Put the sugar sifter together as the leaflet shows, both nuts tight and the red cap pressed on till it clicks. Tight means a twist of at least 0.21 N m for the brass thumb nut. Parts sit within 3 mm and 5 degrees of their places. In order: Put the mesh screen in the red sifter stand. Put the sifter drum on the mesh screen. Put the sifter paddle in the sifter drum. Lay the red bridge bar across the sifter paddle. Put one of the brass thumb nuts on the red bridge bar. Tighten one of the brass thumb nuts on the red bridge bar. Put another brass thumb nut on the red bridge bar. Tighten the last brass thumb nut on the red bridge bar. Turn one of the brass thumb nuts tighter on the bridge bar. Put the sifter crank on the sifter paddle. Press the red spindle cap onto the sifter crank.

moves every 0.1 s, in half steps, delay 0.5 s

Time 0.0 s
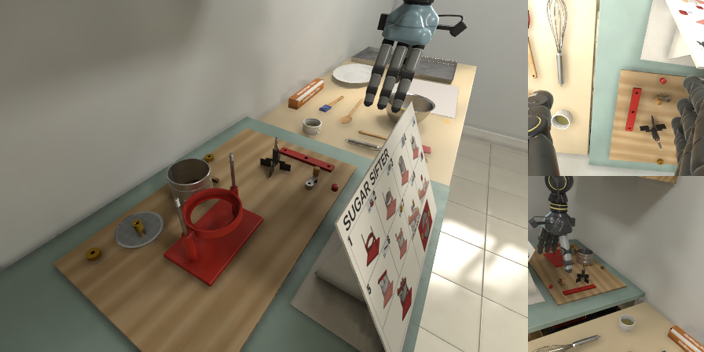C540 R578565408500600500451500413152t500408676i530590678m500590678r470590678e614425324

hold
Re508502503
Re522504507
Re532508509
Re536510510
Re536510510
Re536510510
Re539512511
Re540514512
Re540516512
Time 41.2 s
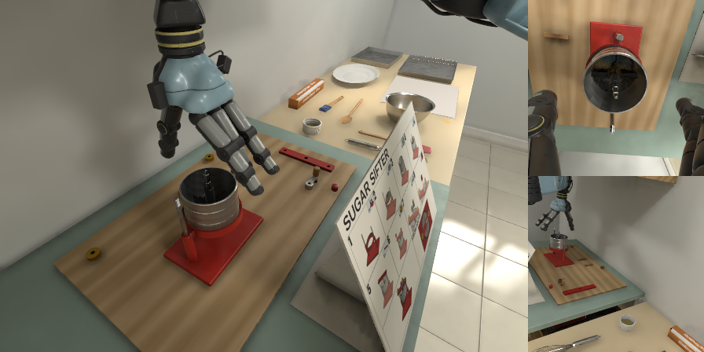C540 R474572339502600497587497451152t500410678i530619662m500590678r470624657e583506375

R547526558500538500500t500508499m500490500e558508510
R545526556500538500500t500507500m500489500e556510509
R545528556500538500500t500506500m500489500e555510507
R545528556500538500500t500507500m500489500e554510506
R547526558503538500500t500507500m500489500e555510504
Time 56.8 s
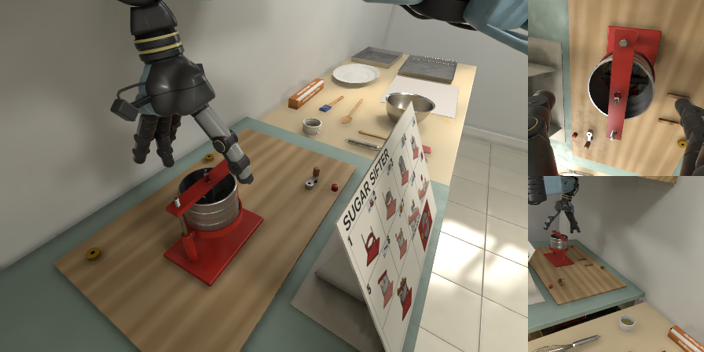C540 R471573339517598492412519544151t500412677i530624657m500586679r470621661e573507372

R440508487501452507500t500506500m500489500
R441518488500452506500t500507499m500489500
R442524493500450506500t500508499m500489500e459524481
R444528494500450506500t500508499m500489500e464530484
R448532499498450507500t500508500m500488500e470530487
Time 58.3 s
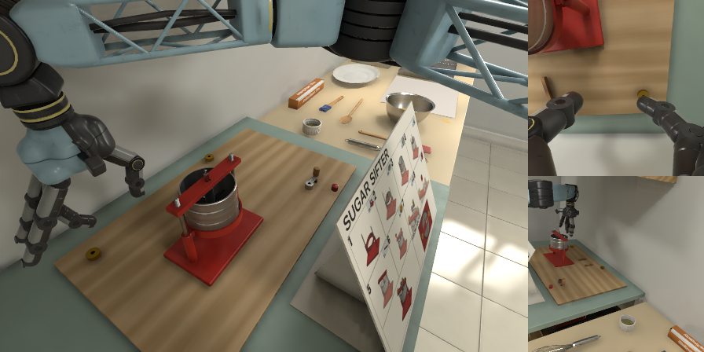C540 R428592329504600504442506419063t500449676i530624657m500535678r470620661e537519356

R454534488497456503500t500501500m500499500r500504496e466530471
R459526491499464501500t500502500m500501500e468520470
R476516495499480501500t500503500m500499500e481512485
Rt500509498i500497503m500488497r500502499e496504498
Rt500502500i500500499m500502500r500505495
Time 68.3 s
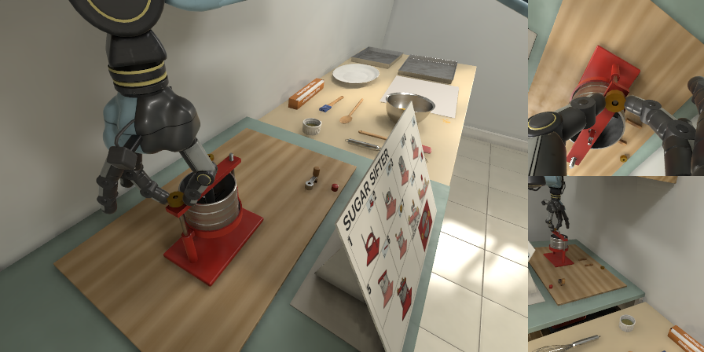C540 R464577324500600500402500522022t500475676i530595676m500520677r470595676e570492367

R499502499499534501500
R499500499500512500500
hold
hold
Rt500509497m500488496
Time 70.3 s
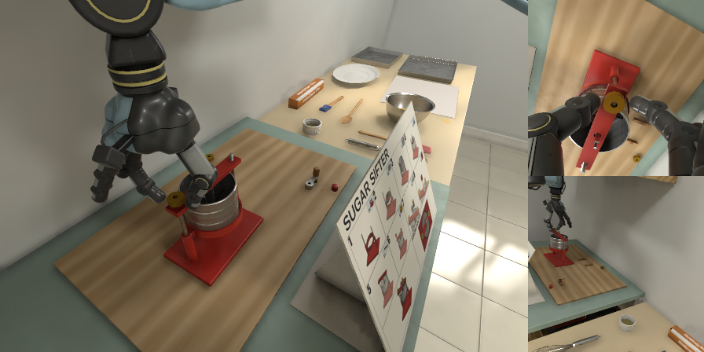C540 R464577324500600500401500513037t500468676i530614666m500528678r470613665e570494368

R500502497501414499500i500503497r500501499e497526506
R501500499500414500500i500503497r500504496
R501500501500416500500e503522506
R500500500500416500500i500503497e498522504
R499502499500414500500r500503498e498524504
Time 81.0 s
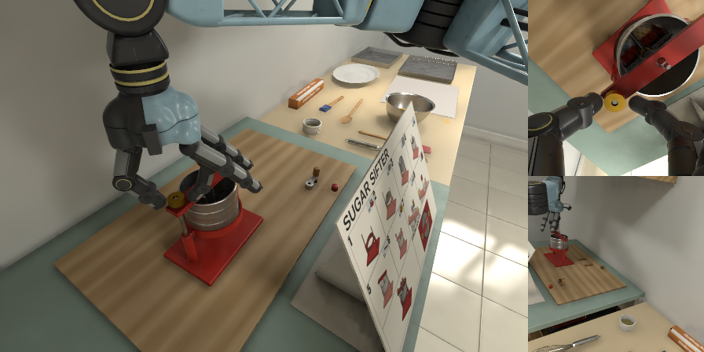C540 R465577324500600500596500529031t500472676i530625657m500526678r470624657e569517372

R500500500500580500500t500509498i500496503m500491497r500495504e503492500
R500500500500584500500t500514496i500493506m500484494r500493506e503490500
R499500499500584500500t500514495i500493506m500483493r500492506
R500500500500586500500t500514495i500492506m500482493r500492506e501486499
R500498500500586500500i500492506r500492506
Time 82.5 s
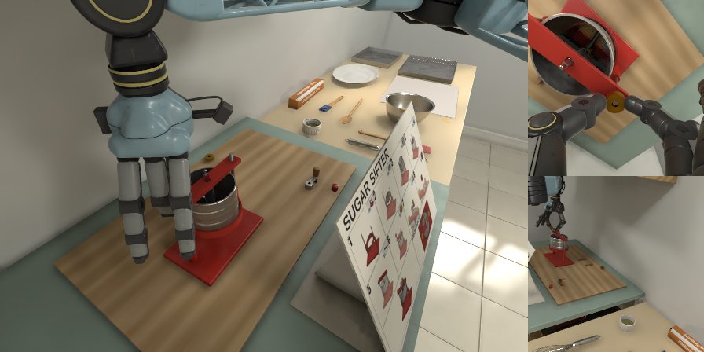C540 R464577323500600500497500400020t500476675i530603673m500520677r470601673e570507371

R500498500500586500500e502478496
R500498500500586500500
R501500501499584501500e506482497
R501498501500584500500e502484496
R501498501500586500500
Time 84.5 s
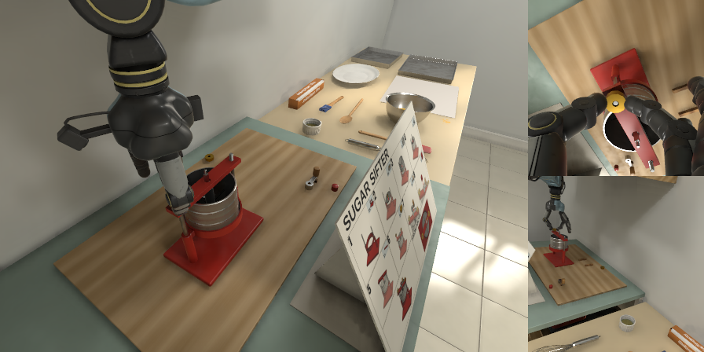C540 R464577324500600500449500586020t500477675i530595676m500520677r470595676e570486365

R501500499500472500500e503514506
R500500500500448500500t500500499m500501499
R500500500499428499500t500498499m500501499e502528511
R499498499500418500500t500495500i500505497m500505500r500505497e499530511
R499500499500414500500t500494500i500517491m500506500r500517491e498530510
R500502500500414500500t500496500i500520488r500520488e495528507
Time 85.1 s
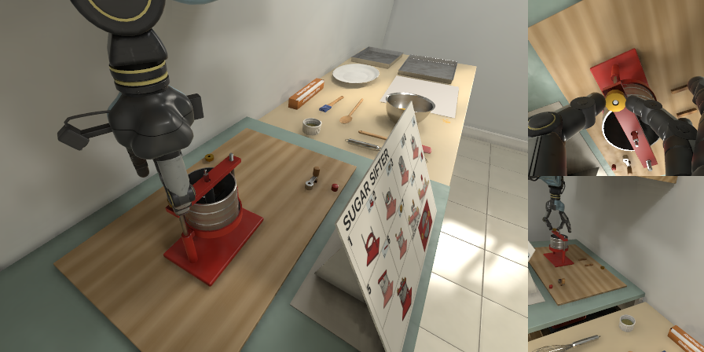C540 R464577324500600500441500581024t500475676i530595676m500522678r470595676e571487366

R500500500500416500500t500498500i500516490m500502500r500516490e498528507
R500500500500416500500i500513491r500514490e498526507
R501500499501414499500i500509493r500510492e497524506
R500500497501414499500i500507495r500507494
R501500499500416500500e500522506
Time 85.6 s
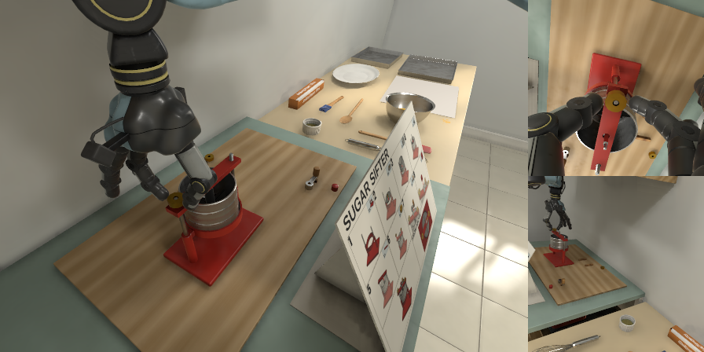C540 R464577324500600500404500529034t500470675i530605671m500528678r470606671e571493368

R500500500500416500500e501524507
R500500500500416500500i500501499r500501499e501526507
R500500500500414500500
R501500499501414501500e497520503
R501500499501416501500e498524504
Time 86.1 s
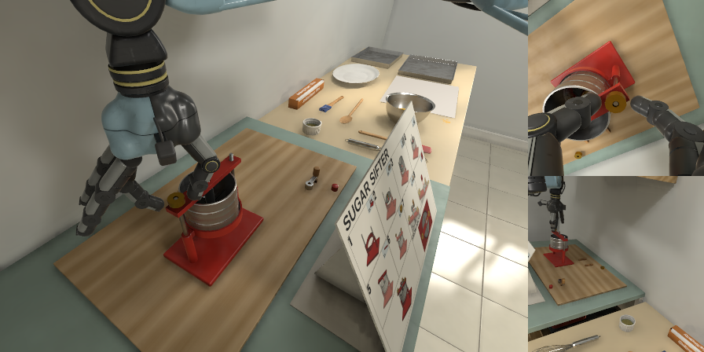C540 R464577323500600500412500452036t500469675i530623658m500529678r470623658e570499369

R500500500501416499500
R500500500501416499500e496514501
R500500500500414500500e501520504
R501502501500414500500e501522504
R501500501500416500500e500518503
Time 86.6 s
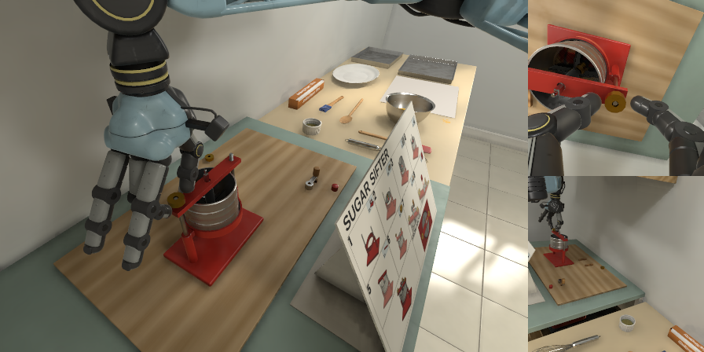C540 R465577323500600500472500404036t500469675i530624657m500529678r470624657e571505371

R500500497500416500500e500518503
R500500500500416500500
R501500501503418500500e499512501
R500498500501418501500
R500500500500418500500e499516501
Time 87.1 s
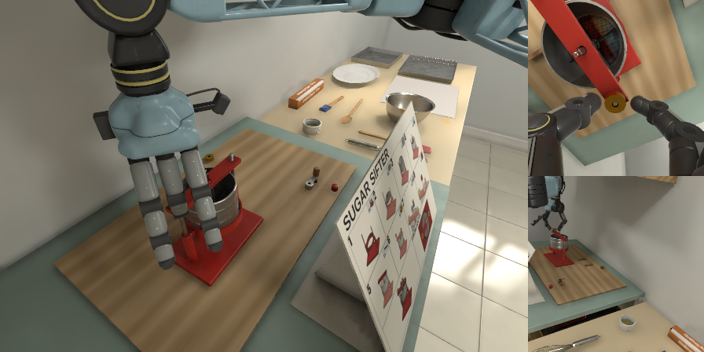C540 R465577323500600500555500416036t500469675i530625657m500529678r470625657e570511372

R500500500500420500500
R500502500500422500500e499516501
R500500500500426500500
R500500500500450500500e497510500
hold
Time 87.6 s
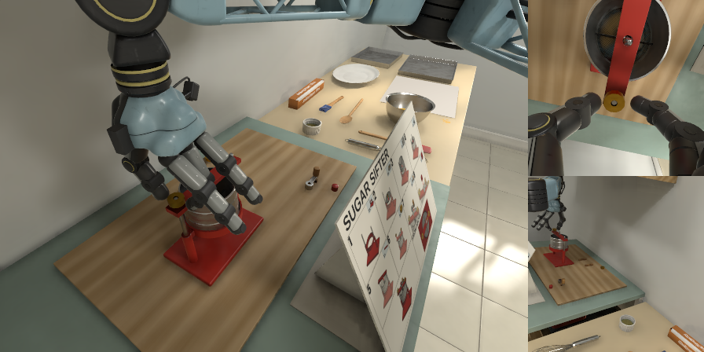C540 R465577324500600500598500478036t500469675i530625657m500529678r470625657e570515372

R501500499500496500500
hold
R500500500
hold
R499500501500502500500t500503500m500496500
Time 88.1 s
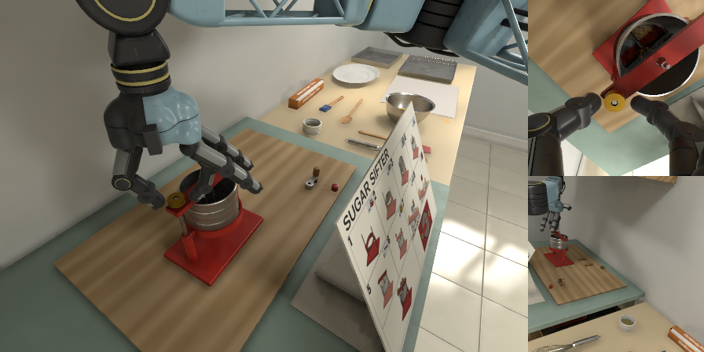C540 R465577324500600500596500529036t500469675i530625657m500529678r470625657e570517373

R499498501
R499498501500502500500t500503501m500496501
Rt500503501m500496501
R500500500500502500500t500504500m500495500
R500500500500504500500t500505500m500494499
R500500500500522500500t500501500m500494500
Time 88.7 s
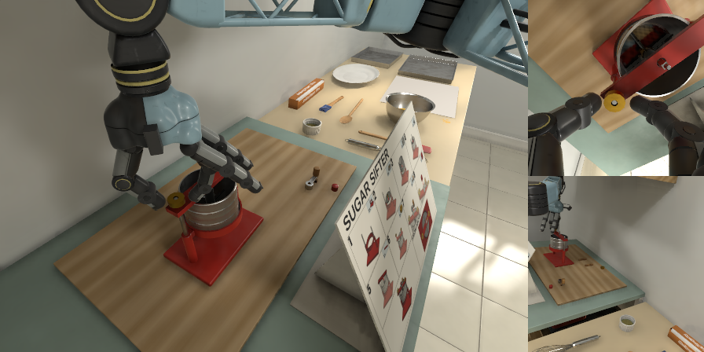C540 R465577324500600499596500529032t500471675i530625657m500526678r470625657e570517373

R500500500500544500500t500502500m500496499e500498500
R501500499500564500500t500507498i500495504m500488496r500495504
R499502499500578500500t500512496i500493506m500481492r500493506e499490499
R499500499501584499500t500514495i500492506m500479491r500492506e499490499
R499500499500584500500t500514495i500492506m500478491r500492506
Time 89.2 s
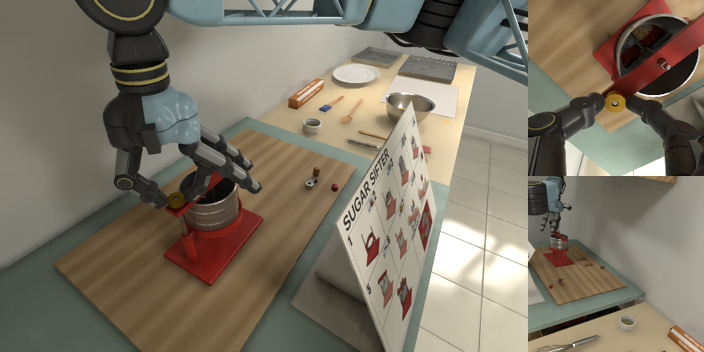C540 R464577324500600499597500526024t500474676i530625657m500522678r470625657e570517372

R499500499500584500500i500492506r500492506e501486499
R500498500500586500500i500492505r500492505
R499500499500586500500i500492505r500492505e501486499
R499500499500584500500i500492505r500492505e501488499
R497500500500584500500i500492505r500492505e501488499
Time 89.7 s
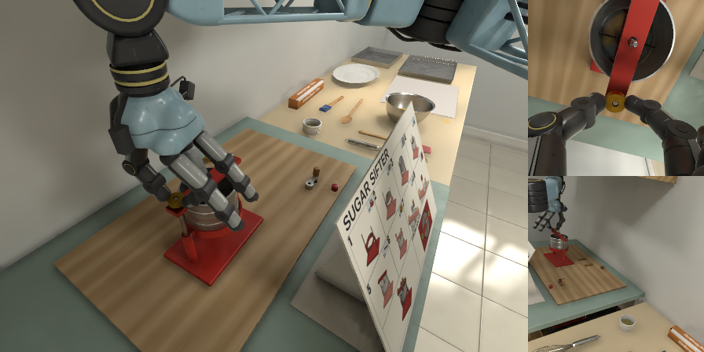C540 R464577324500600500592500462021t500476676i530617663m500520678r470617663e570515372

R497500500500586500500i500492505r500492505e500482497
R499500501500586500500i500491504r500491504e500484497
R499500501500584500500
R499500501500584500500e504484499
R499498501500586500500
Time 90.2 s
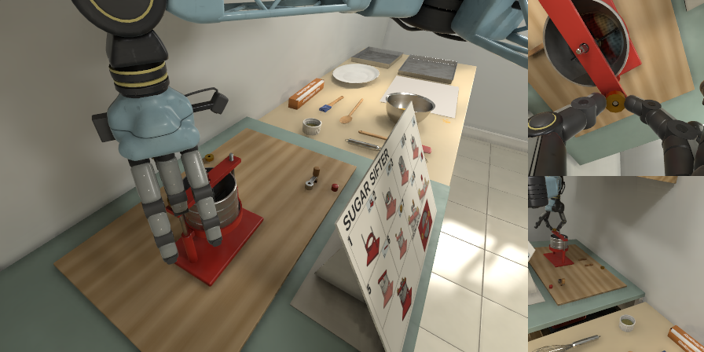C540 R464577324500600500538500408021t500476675i530605671m500520678r470605671e570511372

R499500501499586501500e503484497
R499500501500584500500e503484497
R499500501500584500500e502480496
R499500501500586500500e502478496
R499498501500586500500e502480496
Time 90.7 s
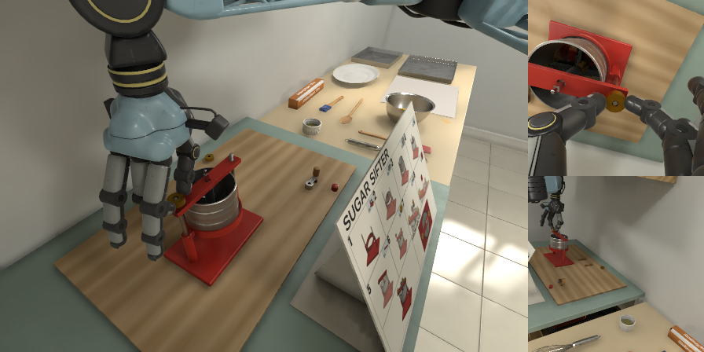C540 R464577323500600500462500408021t500476676i530595676m500520678r470595676e570506371

R500500503500584500500
R500500503500584500500e503476494
R500498503500586500500e503478494
R500500503500586500500e503478494
R501500501500586500500e502474493
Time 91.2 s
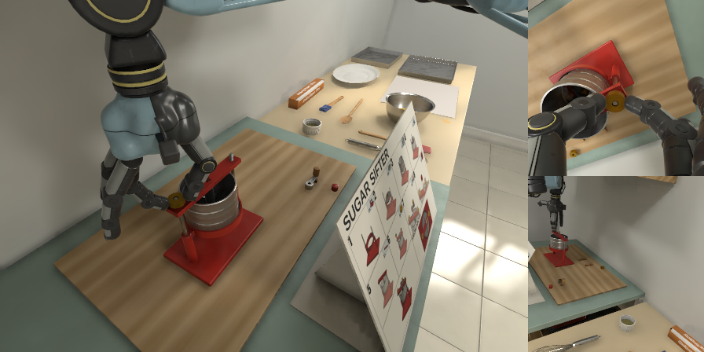C540 R464577324500600500405500470021t500476676i530595676m500520678r470595676e570499369

R501500501501584501500e500474492
R501500501500580500500
R501500501500574500500e499474490
R501498501500556500500
R501498501500528500500
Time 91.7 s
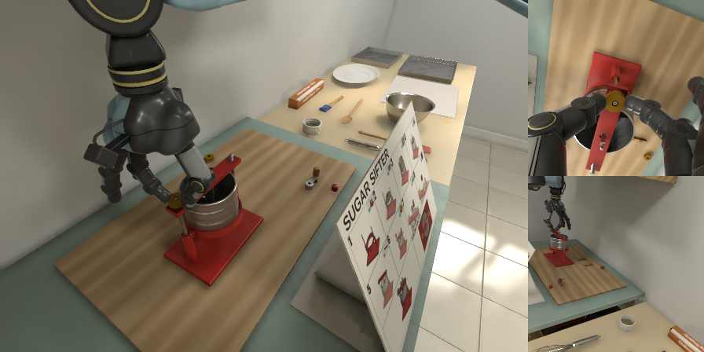C540 R464577324500600500411500546021t500476676i530595676m500520678r470595676e570493368

hold
hold
Rt500510497m500484494
R500498500500496500500t500503499m500494498
Rt500499500m500501500
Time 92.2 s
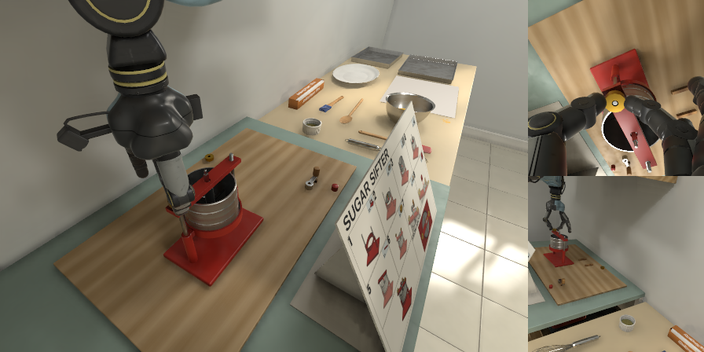C540 R464577324500600500448500586021t500476676i530595676m500520678r470595676e570487366

R501498501500492500500
R500500500500472500500m500501500e503514506
R500500500500448500500t500499500
R500500500500430500500t500497500i500502499m500503500r500502499e501528510
R500498500500420500500t500493500i500511495m500507500r500511495
R500500500500414500500i500516491r500516491e502530511
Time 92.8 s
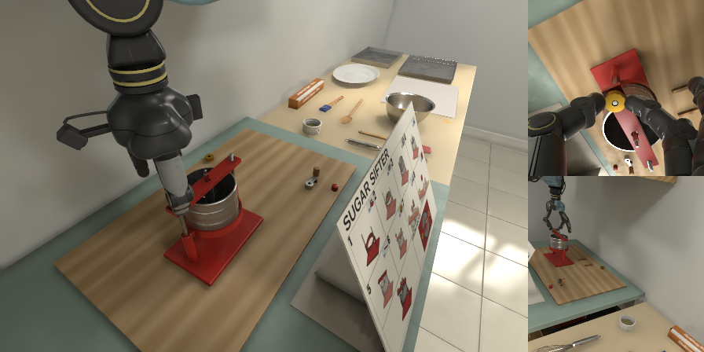C540 R464577324500600500448500585023t500474676i530595676m500521678r470595676e570487365

R499500499500414500500t500497500i500516490r500520488e498530510
R500502497500414500500t500501500i500515490r500518488e495528507
R500502500501416499500i500511492r500513491e497524506
R501500499500416500500t500501500i500508494r500507494
R500498500500414500500i500507495r500503497e500522506
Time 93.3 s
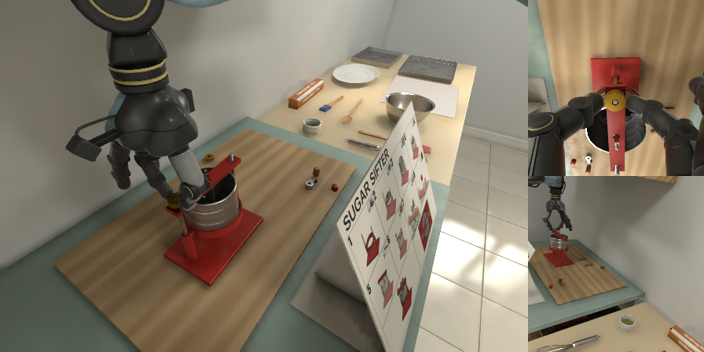C540 R464577324500600500414500551030t500471676i530598674m500524678r470598674e571492367

R500500500500414500500r500502498e497526506
R500502500500416500500r500503497e497526506
R501500499500416500500e498520504
R501498499503414500500r500505496e497518503
R500500500501414501500r500503497
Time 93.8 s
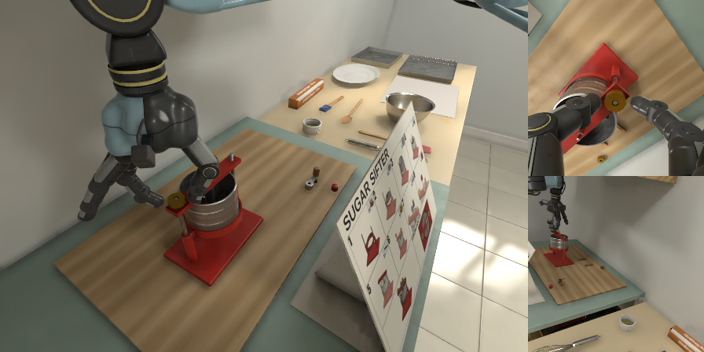C540 R464577324500600499406500467036t500469676i530620660m500529678r470622659e571500370

R500500500500416500500i500501499r500504496e497520503
R503500500500416500500r500501499
R501502499500416500500r500501499e497520503
R500500500501414499500e497520503
R500500500501414499500
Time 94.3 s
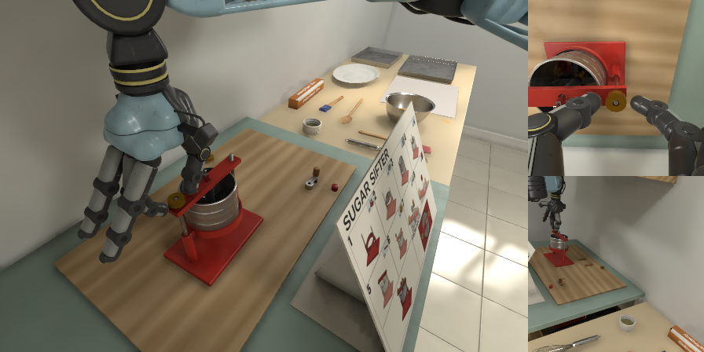C540 R464577324500600500457500410036t500469676i530624658m500529678r470623659e570506371

R500500500500416500500e499514501
R501500499500416500500e500518503
R500500500500416500500e500518503
R500500500501418501500e499514501
R500500500501418501500
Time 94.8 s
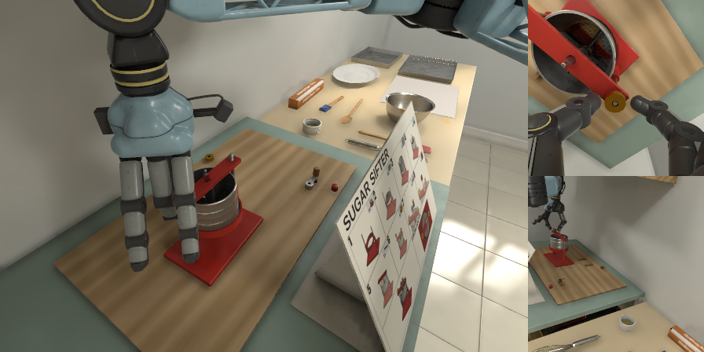C540 R464577324500600500534500406036t500469676i530624658m500529678r470625657e570510372

R500500500500418500500e499514501
R500500500500420500500
R500500500500422500500e499516501
R501498501500426500500
R500500500500450500500e497510500
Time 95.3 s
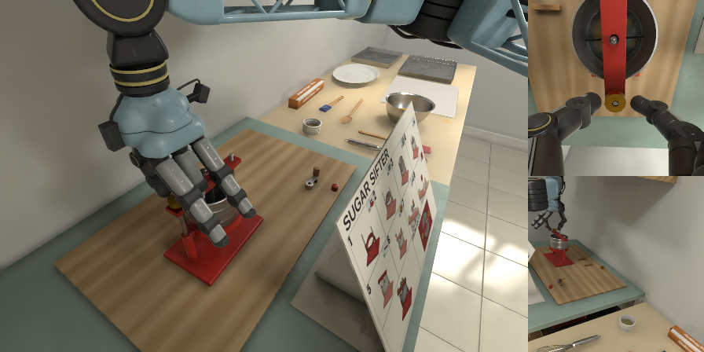C540 R465577324500600500590500456036t500469676i530624658m500529678r470625657e570514372

R500500500500480500500
hold
hold
Rt500503500m500496500
Rt500505500m500494500
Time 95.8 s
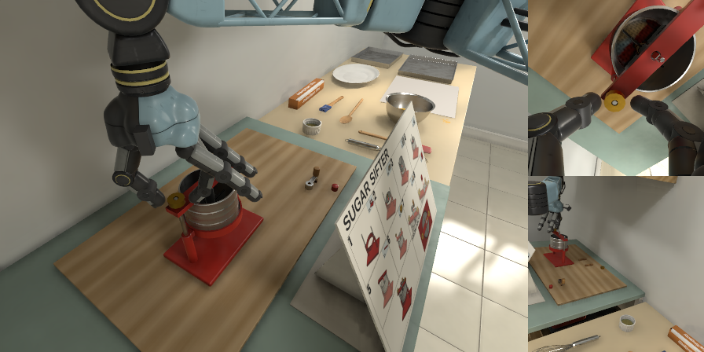C540 R465577324500600500598500520036t500469676i530624658m500529678r470625657e570517373

R500500500500502500500t500505500
Rt500505500m500494500
R500500500500502500500t500501500m500494500
R500500500500506500500t500499500m500494500
R500500500500526500500t500504499i500501499m500494498r500499501
R500500500500548500500t500510497i500498502m500488495r500494505e499492499
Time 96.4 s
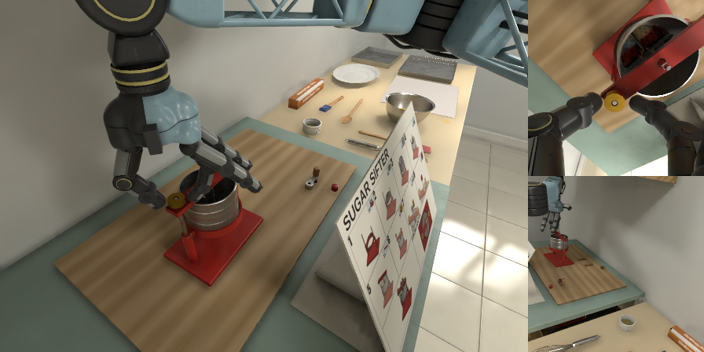C540 R465577324500600500596500529031t500471676i530624658m500526678r470625657e570518373

R499500499500568500500t500515495i500494505m500481491r500493506e499492499
R499500499500580500500t500514495i500491507m500480491r500492506e499492499
R500498500500584500500t500514495i500491507m500479491r500492506
R500498500500584500500t500513496i500492506r500492506e501486499
R499498499500586500500i500492505m500479492r500492505e499492499
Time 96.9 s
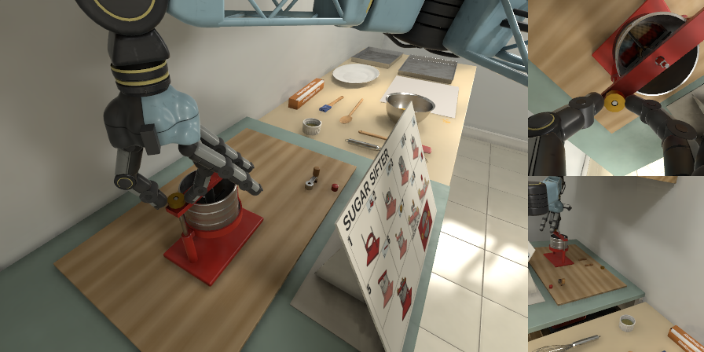C540 R465577324500600500599500516024t500474676i530623658m500521679r470624657e570517372

R499498499500586500500i500492505r500492505
R499498499500584500500i500494504r500492505e500480497
R500500500500584500500i500493504r500492505e501488499
R500500500500586500500i500495503r500492505
R497498500500586500500r500492504e500484497
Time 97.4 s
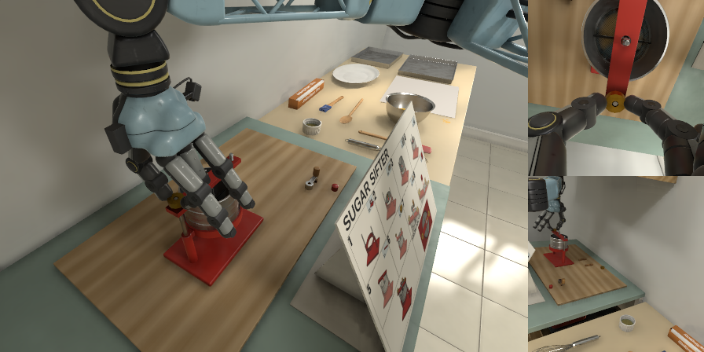C540 R465577324500600500588500452020t500476675i530613667m500520678r470613666e570514372

R497498500500584500500i500498501
R499500501500584500500e501488499
R499500501500586500500
R499500501499586501500i500498500r500498500e503482497
R499498501499584501500e503482497
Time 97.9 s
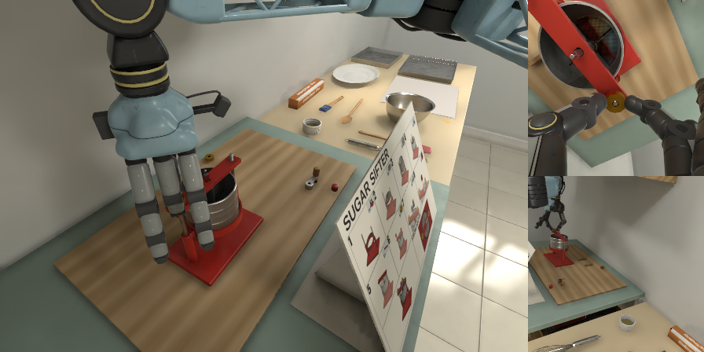C540 R464577324500600500528500404020t500477676i530602673m500520678r470601673e570510372

R499500501500584500500i500498501e500486497
R499500501500586500500i500496502
R499500501500586500500e502480496
R500500503500586500500
R500500503500584500500e504478496
